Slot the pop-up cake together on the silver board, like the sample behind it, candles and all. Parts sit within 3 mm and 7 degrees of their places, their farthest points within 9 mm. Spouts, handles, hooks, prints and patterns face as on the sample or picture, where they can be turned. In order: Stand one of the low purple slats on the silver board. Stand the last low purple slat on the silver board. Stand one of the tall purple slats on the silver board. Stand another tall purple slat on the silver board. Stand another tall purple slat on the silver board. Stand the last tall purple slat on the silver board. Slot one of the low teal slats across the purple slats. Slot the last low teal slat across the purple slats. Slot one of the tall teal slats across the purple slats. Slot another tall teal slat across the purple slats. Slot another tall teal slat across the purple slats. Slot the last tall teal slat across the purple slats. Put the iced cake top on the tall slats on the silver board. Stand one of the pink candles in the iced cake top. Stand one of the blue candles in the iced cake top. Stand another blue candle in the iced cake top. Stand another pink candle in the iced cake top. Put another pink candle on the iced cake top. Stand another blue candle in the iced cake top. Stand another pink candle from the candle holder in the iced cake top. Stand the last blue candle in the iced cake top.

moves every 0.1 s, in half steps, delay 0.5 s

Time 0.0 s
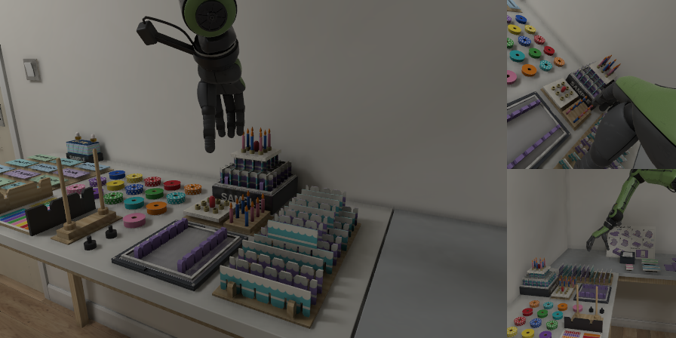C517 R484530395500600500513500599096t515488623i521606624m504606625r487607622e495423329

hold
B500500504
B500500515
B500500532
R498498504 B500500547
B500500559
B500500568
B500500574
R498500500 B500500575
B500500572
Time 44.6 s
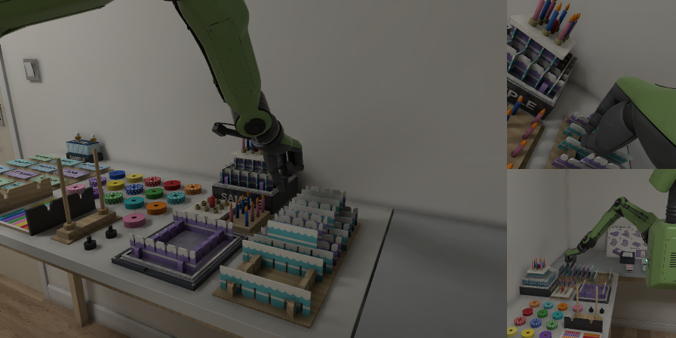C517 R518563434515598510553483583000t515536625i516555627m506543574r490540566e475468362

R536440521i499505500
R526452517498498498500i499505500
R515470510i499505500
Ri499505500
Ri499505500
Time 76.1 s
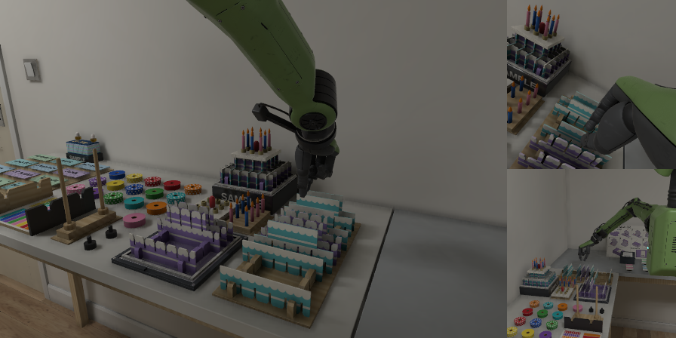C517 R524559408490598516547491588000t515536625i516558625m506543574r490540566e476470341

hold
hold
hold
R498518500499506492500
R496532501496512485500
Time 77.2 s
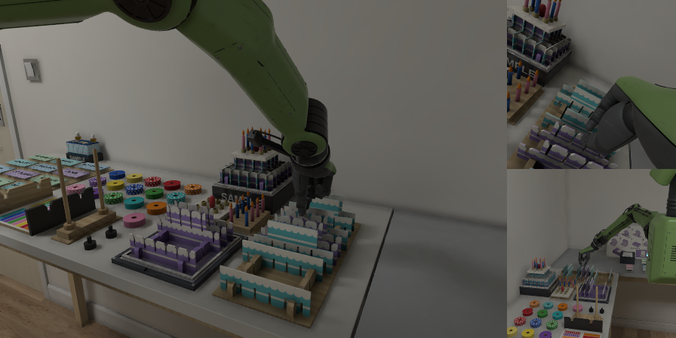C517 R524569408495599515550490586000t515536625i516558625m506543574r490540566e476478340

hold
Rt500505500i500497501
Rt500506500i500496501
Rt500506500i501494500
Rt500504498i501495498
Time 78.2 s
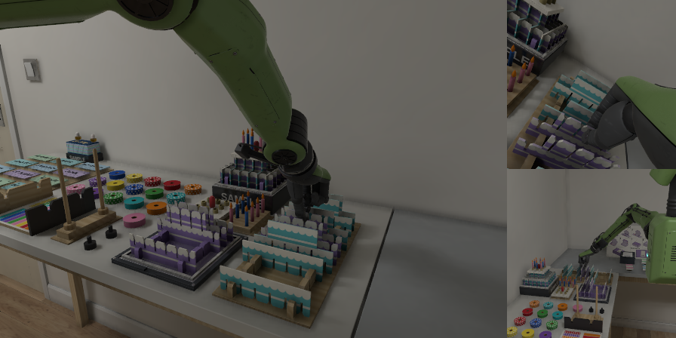C517 R524572408504599510554489583000t515540625i516555627m506543574r490540566e476478341

hold
Rm500500497r500501498
hold
R500494500e500492500
R500482500e500482500
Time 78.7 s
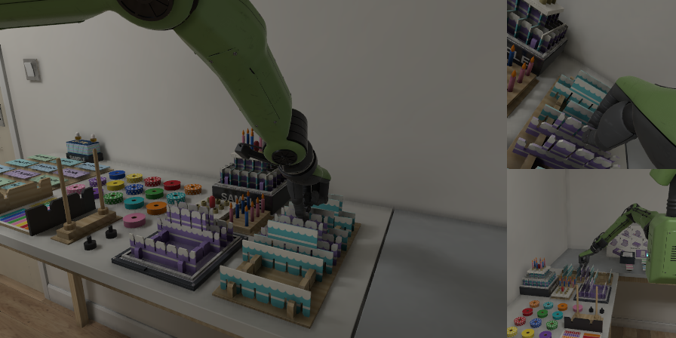C517 R524572408504599510554489583000t515541624i516554626m507544570r490540562e476478341

R498466500e500468500
R498454500e500456500
R498444500e500452498
R498440500e500454498
R498442498e500454500
R496448498498502500500e500454500
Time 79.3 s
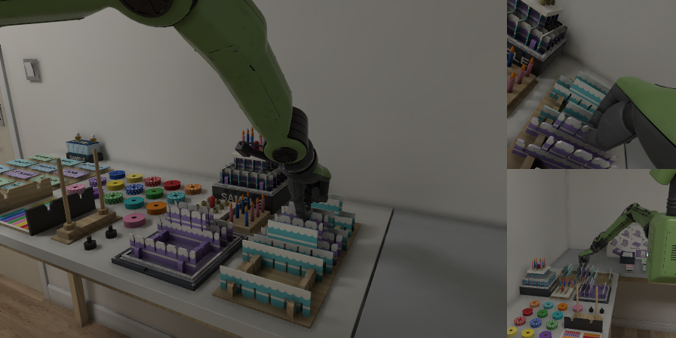C517 R524571408504599510554489583000t515541624i516554626m507544566r490541559e476476341

R496448498e500454500
R494450497e500454500
R496448498e500454500
R497450496e500454500
R497448496e500454500
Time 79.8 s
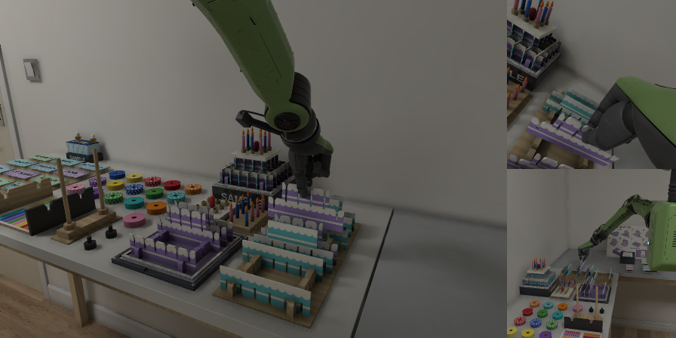C517 R524558409503599511554489583000t515541624i516554626m507544566r490541559e476464341

R496448498e500454500
R496448498e500454500
R496456498e500454500
R496468498e500462500
R496484498e500480500
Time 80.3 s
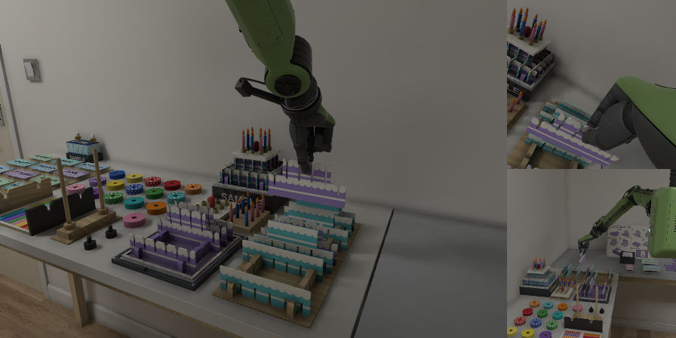C517 R524545409503599511554489583000t515541624i516554626m507544566r490541559e476451341

hold
hold
hold
hold
R478514497
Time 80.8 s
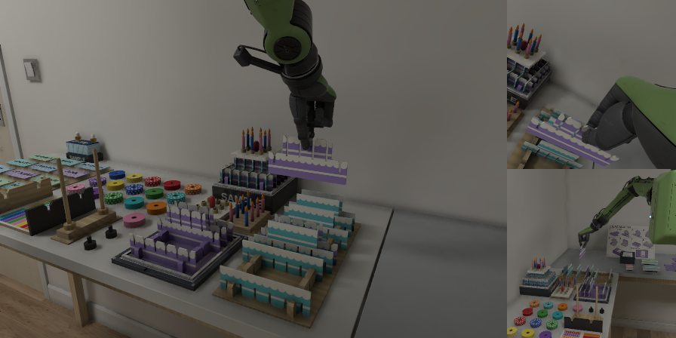C517 R524534408504599510555489583000t515541624i516554626m507544566r490541559e476440341

R452532494
R429546491502500502500
R413548489
R402546492
R398540495500500502500
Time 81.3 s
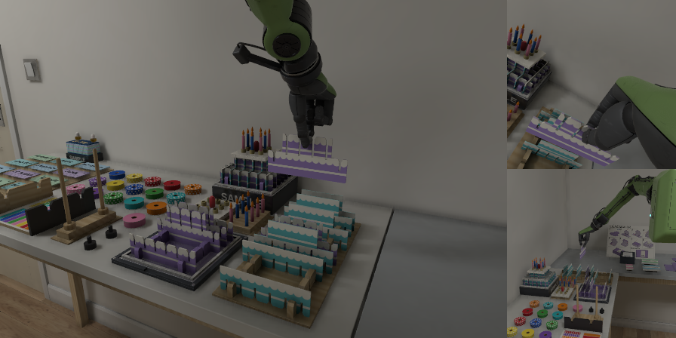C517 R524534408504599510555489583000t515541624i516554626m507544566r490541559e476439341

R396530497
R393522498502498502500
R391512500
R393504500502498502500
R405496500
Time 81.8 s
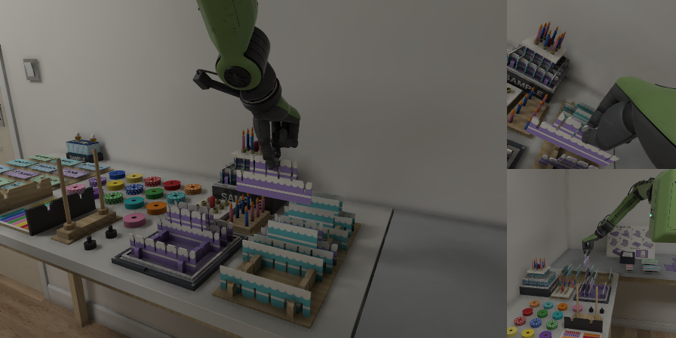C517 R506545406503599511555489583000t515541624i516554626m507544566r490541559e474447332

R417492501502500502500
R435490502
R452490500
R474492501
R490496501500498502500
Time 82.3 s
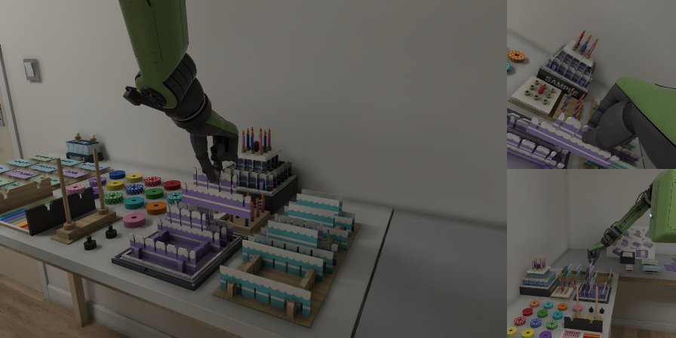C517 R478550405501599512554489583000t515541624i516554626m507544566r490541559e469458322

hold
hold
R500502500
R500508500e498512498
R500522500e500526500
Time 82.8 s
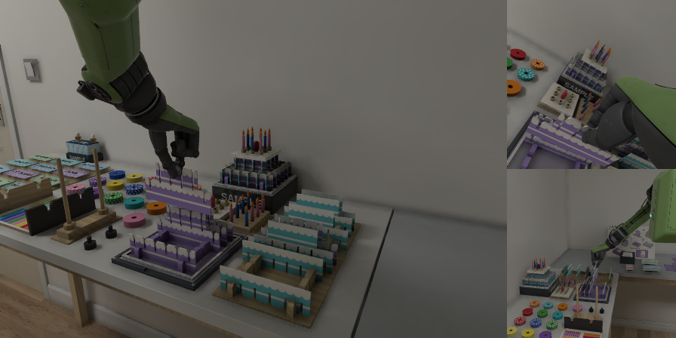C517 R463547405501599513555489583000t515541624i516554626m507544566r490541559e465465316

R500540502e497544496
R500552502e491560491
R500556502e487566488
R498552502e493556493
R498548502e498550498
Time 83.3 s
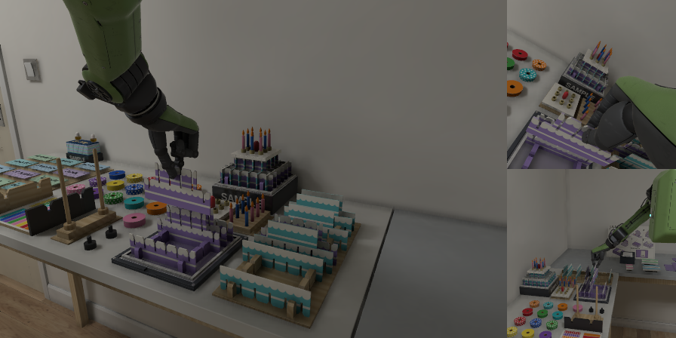C517 R463548405500599513554489584000t515541624i516554626m507544566r490541559e465464317

R499546504e500546500
R499544504498502500500e502542502
R500536502e512526514
R500520502e512510514
Re507500507
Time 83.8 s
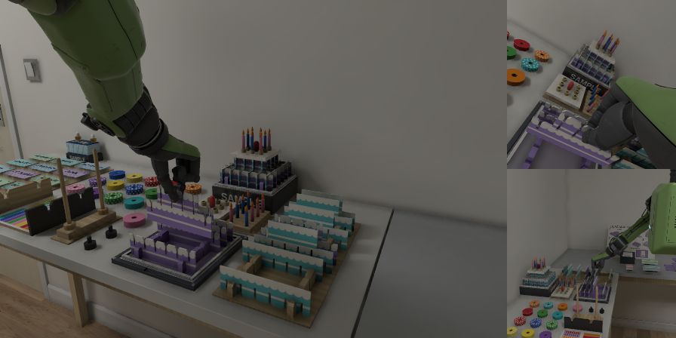C517 R463561405500599514554488583000t515541624i516554626m507544566r490541559e464479315

hold
R498500498
hold
hold
hold
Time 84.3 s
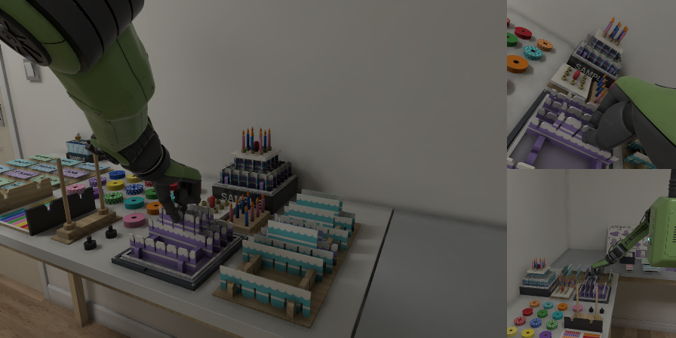C517 R463571405500599513555489583000t515541624i516554626m507544566r490541559e465487317

hold
hold
R502500498498500500500
hold
R502500498
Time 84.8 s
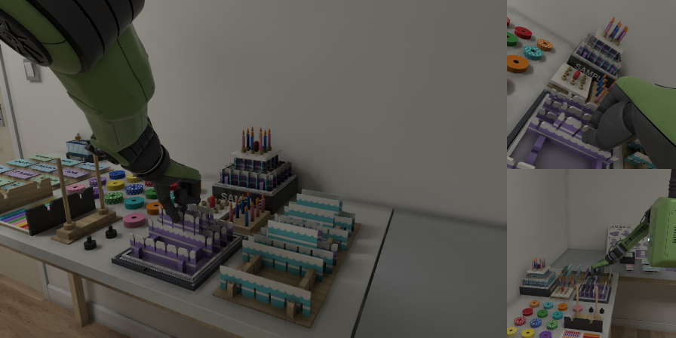C517 R463570405500599513555489583000t515541624i516554626m507544566r490541559e465487317

R500502498
R500504500
R498504500502500500500
R496504501504500501500
R496506501504498501500
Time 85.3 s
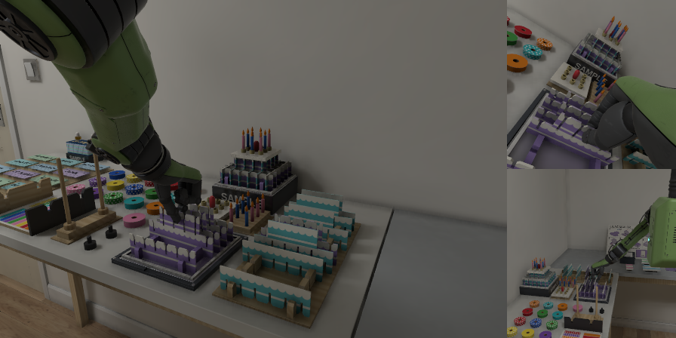C517 R463570405500599512554490583000t515541624i516554626m507544566r490541559e466486317

R496504501
hold
hold
hold
hold
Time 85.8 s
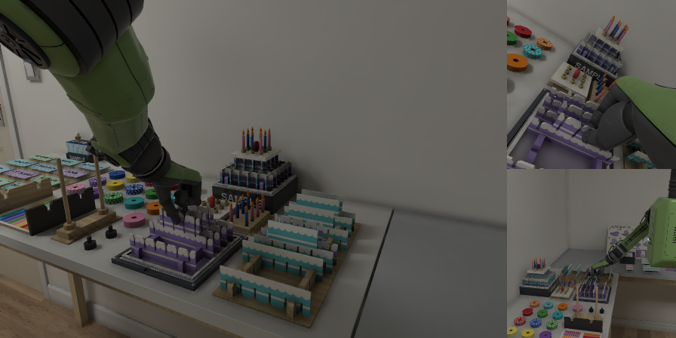C517 R463571405500599513555489583000t515541624i516554626m507544566r490541559e464488316

hold
Ri501495498
Rt500502499i500498499
Rt500499500i500501500
Rt500498500i500502500
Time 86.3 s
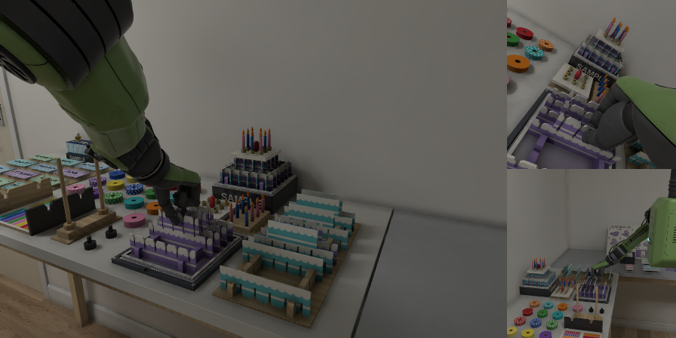C517 R462572405500599514554488583000t515541624i516554626m507544566r490541559e463490315

Rt500497500i500503500
Rt500497500i499503500
Rt500497500m500500501r500500501
Ri500501500m500500504r500499504
Rm500500505r500499505
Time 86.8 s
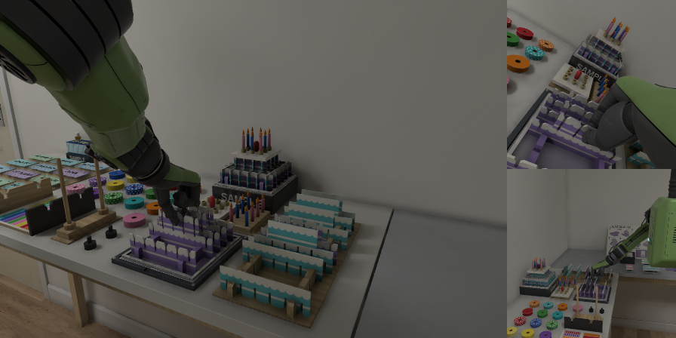C517 R462572405500599514554488583000t515540624i516555626m507544566r490541559e463490315

Ri500499500m500500505r500499504
Rm500499503r500500503
Rm500500502
Rm500500502
hold
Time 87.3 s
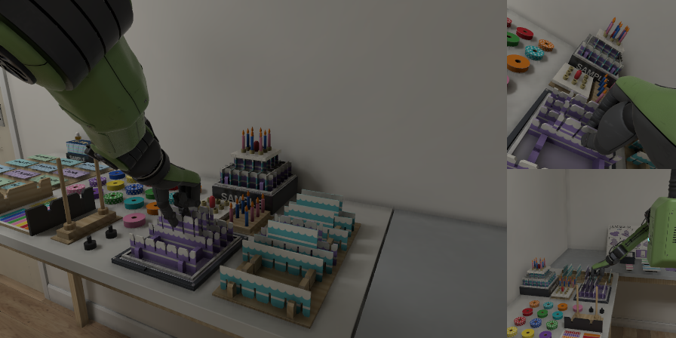C517 R462572405500599514554488583000t515536624i516558626m507544568r490541561e463490315

hold
R500490500e496496498
R500480500e496486498
R498478500e498484498
R498488500500500500500
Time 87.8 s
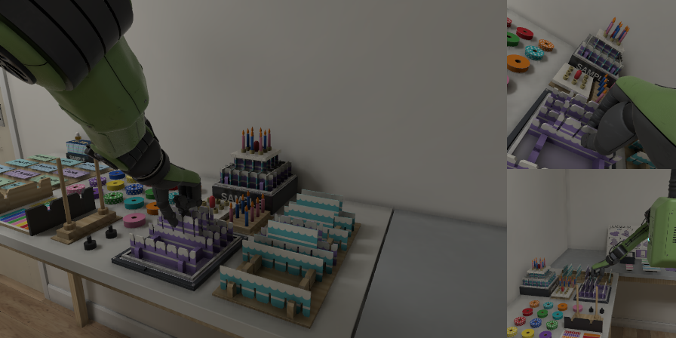C517 R462572405500599514554488583000t515536624i516558626m507543573r490540566e463490315

hold
hold
hold
R500500500
hold
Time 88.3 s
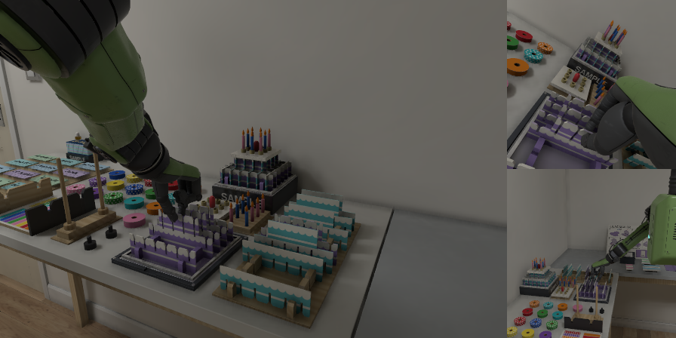C517 R462569405500599514554488583000t515536624i516558626m507543574r490540566e463488314

hold
hold
hold
R500472502493506493500
R507450505487510490500
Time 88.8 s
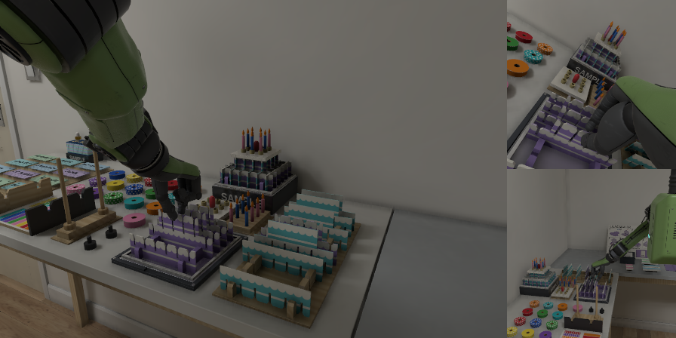C517 R462568405500599514554488583000t515536624i516558626m507543574r490540566e463487314

R542470516
R582506521498498500500
R607524516503492504500
R614520507505490509500
R615510499505490509500
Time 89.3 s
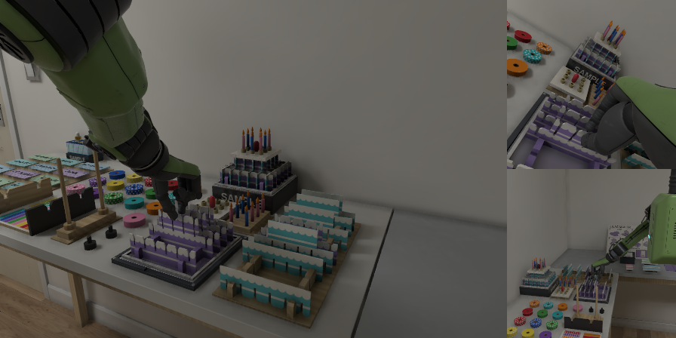C517 R462567405502599513555488583000t515536624i516558626m507543574r490540566e465485316

R612496494505490509500
R610484490505490509500
R607472481503490508500
R596462476503490508500
R582456474501492508500
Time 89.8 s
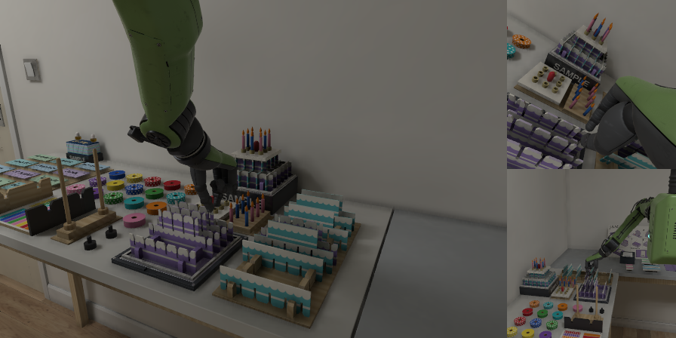C517 R482566408501599511554490584000t515536624i516558626m507543574r490540566e473470329

R563458478501494506500
R544466484501496504500
R523480491
R508492497500498500500
hold
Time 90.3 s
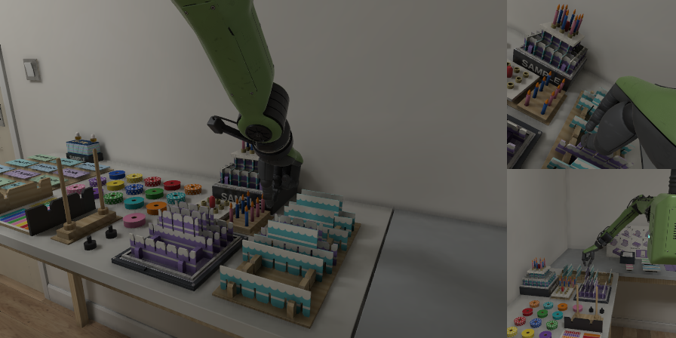C517 R510561405492599514546492588000t515536624i516558626m507543574r490540566e475465334

hold
hold
R500510500e500510502
R500528500e500526502
R500542500e500542500
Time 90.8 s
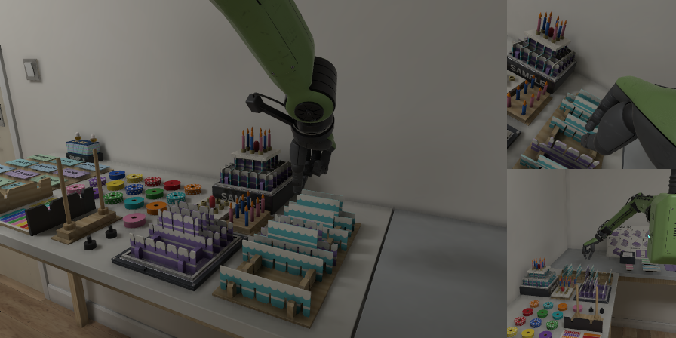C517 R520554401488598514543492590000t515536624i516558626m507543574r490540566e475463336

R500548502e500544500
R500542502e500542502
R500530502e500530502
R500512500
hold
hold
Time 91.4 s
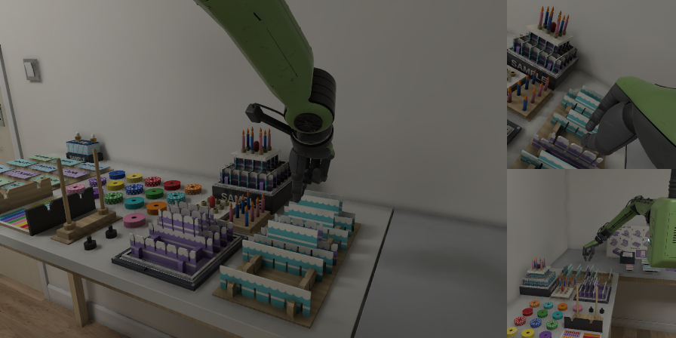C517 R520559401488598514543493590000t515536624i516558626m507543574r490540566e475468336

hold
hold
R500518502497508492500
R498534504494516481500
R494536503491518475500
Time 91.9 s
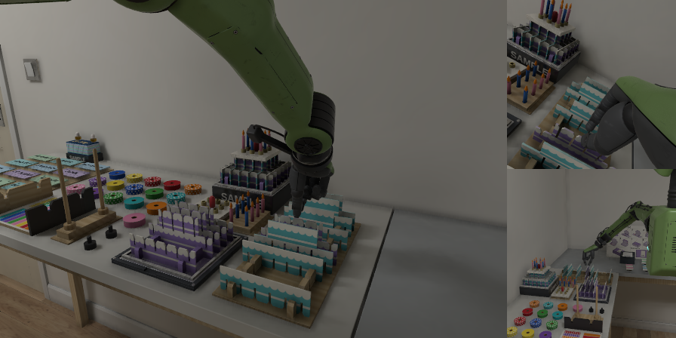C517 R521565401488598514543493590000t515536624i516558626m507543574r490540566e475474336

R494526501491518477500
R496514499494512485500
hold
hold
hold
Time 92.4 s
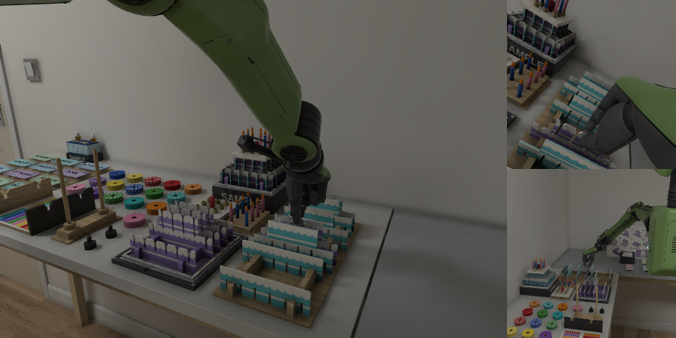C517 R521570402497599512549491587000t515536624i516558626m507543574r490540566e475475336

Rt500505500i501494500
hold
Rt500505500i501494499
Rt500502499i500495498
Rt501506497i501492497m500500498r500500498
Rm500500497r500500497
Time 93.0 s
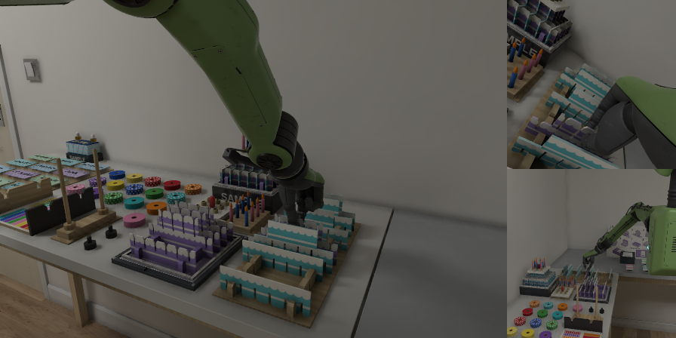C517 R520572401507599508554489584000t515536624i516558626m507543574r490540566e475476335

Rt501507498m500500497r500500497
Rt501506498i501494498m500500497r500500497
hold
Rm500500497r500501497
hold
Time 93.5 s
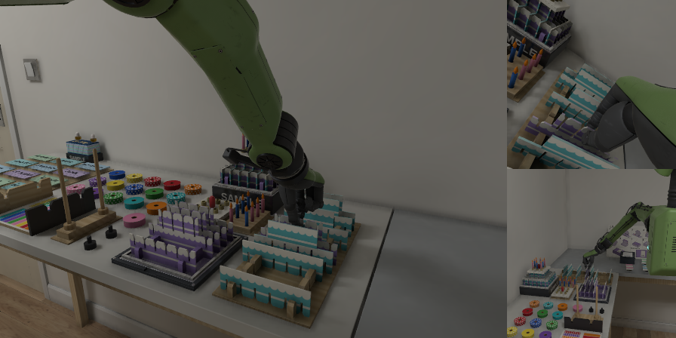C517 R520572401507599508554490584000t515539624i516553626m507543574r490540565e475476335

R500496500
R500488500m500501498e500488500
R500474500e500476500
R498462500e500462500
R498450500e500454500
R498442500e500452502
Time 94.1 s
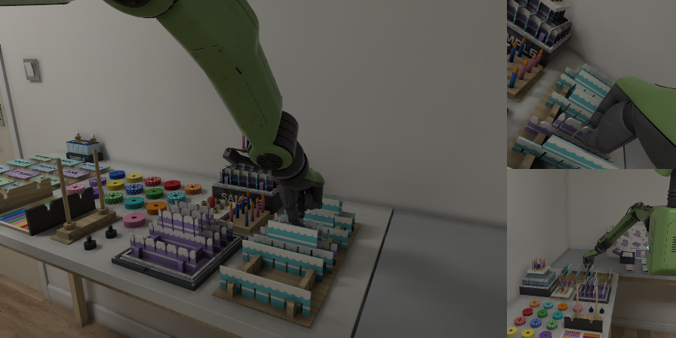C517 R520572401507599508554490584000t515539624i516552626m507543568r490541560e475476335

R498442500e500452502
R498444498e500454500
R497444496e500454500
R497448496e500454500
R495446495e500454500
